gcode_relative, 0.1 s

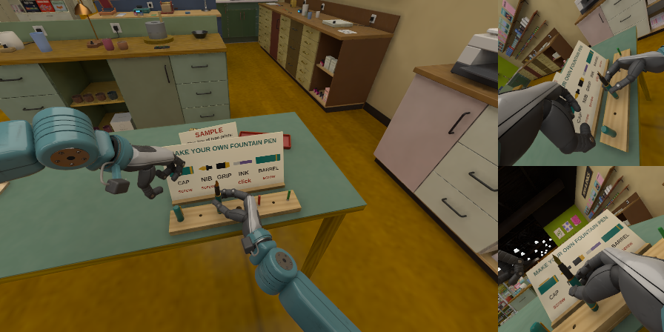R 491 36 81, 52 85 -10, 86 -51 10, 10, tips 17 36 125, 22 62 127, 5 60 129. L 485 150 153, 0 0 -100, -79 61 0, 16, tips 17 -26 107, 17 -69 108, 6 -44 74. Base. Head -6 43. Camera 146 -8 520, 73 -7 -68, -10 -99 0

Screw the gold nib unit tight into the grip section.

T1 G91 G1 X0.0 Y0.0 Z0.0 A0.0 B0.0 C0.0 S0.0
T2 G91 G1 X0.6 Y0.9 Z-5.7 A0.0 B0.0 C4.3 S15.8
